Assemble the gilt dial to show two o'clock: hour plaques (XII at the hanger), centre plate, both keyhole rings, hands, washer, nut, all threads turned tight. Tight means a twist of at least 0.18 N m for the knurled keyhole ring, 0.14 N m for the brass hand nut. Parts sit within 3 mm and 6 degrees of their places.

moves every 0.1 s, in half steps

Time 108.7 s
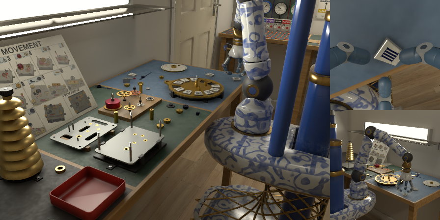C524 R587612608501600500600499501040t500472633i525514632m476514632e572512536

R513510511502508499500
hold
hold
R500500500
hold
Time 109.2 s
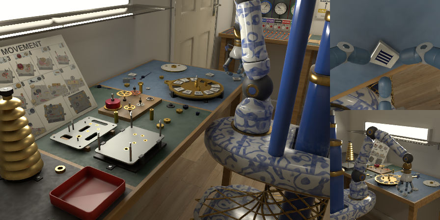C524 R588613608501600500600499499040t500472633i525514632m476514632e570513538

R500508500500502500500
R500520497500502503500
R500526497
R502520499
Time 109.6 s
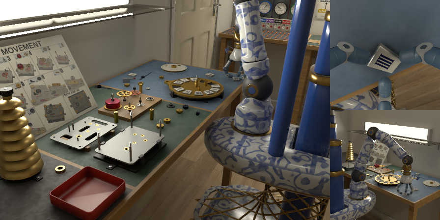C524 R588616608500600500600500498040t500472633i525513632m476514632e569514540

R500512500
hold
hold
hold
Rt500506500i495498500m504498500
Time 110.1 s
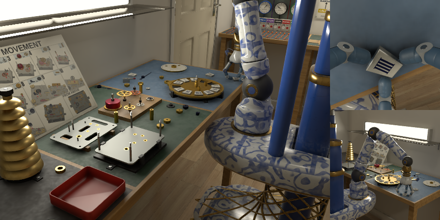C524 R588618608500600500600500498040t500472633i524513632m476514632e569514541

hold
Rm504498500
Rt500503500i496498500m504498500
Rt500498500i498499500m500500501
Rt500500498i497498498m503498498
Rt500503497i494496496m506496496
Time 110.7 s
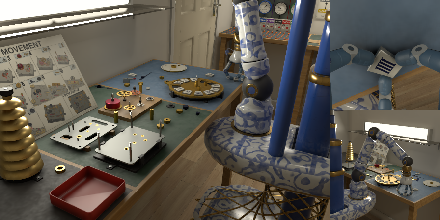C524 R589618608500600500600500498031t500477633i520511633m479512633e569514541

Rt500506496i491495494m509495494
R500496497500494500500
R499490496500482500500t500504498
R500486493500462500500
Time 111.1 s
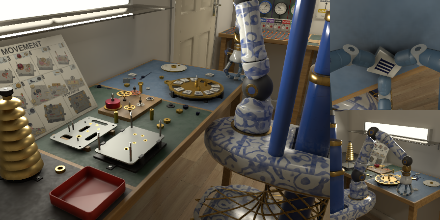C524 R588617608500600500600500505029t500478631i520510632m480511632e570513539

R500486490500440500500
R499484486500426500500
R496482484499418498500
R493482480499412498500
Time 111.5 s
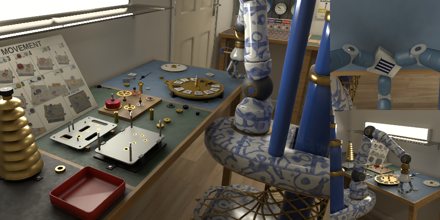C524 R588614605500600500583500556029t500478631i520510632m480511632e576511534

R489484478500410500500
R485486476500410500500
R482486476500412500500
R479486474497414500500
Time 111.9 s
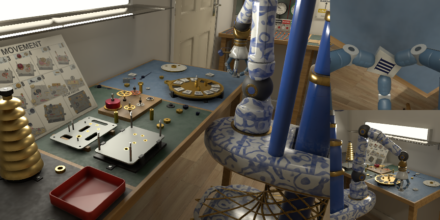C524 R585611600500600501536499593029t500478631i520510632m480511632e584509527

R475486471497414500500
R472488471500414500500
R469490471500416500500
R465490471500416500500
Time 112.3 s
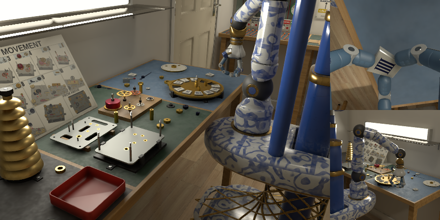C524 R579608593500600501462500593029t500478631i520510632m480511632e592509521

R462492468498418501500
R459492468498418501500i490497495m510497495
R455494468500418500500e533504494
R454496467500420500500e530506498
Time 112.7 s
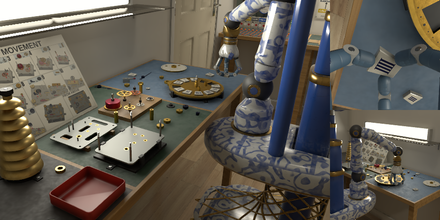C524 R569606586500600500414500551029t500478631i520510632m480511632e599510518

R454498467499422498500e521504502
R453498469500422500500
R453500472498420501500i490497494
R459504473498426501500
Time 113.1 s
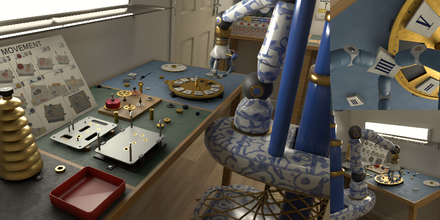C524 R559606579500600500400500493029t500478631i520511632m480511632e602511519

R466506480500436500500
R478504486500450500500
R483504490500462500500
R491504494498476501500
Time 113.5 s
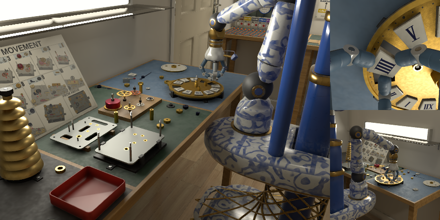C524 R553607576501600500412501453029t500478631i520511632m480511632e602511520

Rt500503499
hold
hold
R499508498
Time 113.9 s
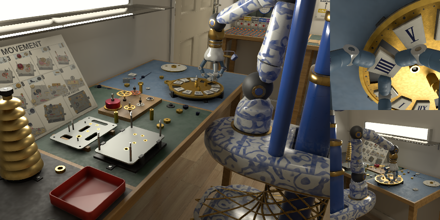C524 R553607575500600500414500450029t500478631i520511632m480511632e602511521

R499516496500502500500
R500514497
R500510500
R500510500i489497494
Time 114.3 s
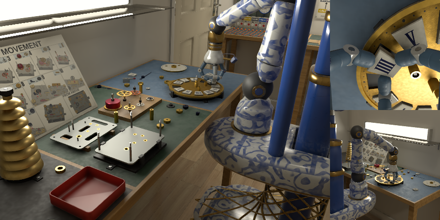C524 R553611575500600500413500450029t500478631i520511632m480511632e601510521

R500508500
hold
Rm511497494
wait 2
Rt500502499i494499497m506499497
